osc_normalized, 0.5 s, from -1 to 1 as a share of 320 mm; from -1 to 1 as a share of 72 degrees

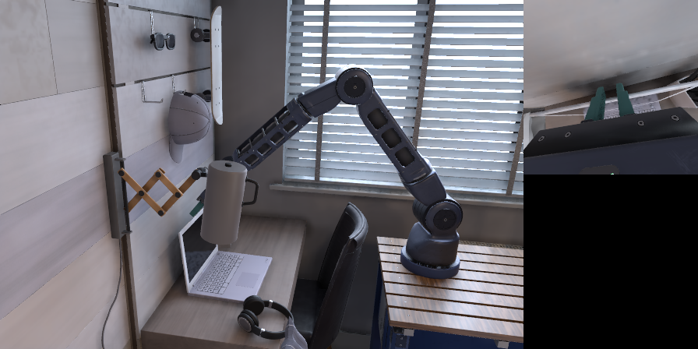R 1000 -2 1003, 64 -3 -77, -5 -100 0, 21. Camera 494 1360 1612, 18 -94 -31, -98 -19 1

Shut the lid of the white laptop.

[-0.330, 0.018, -0.097, 0.002, 0.060, 0.001, 0.62]
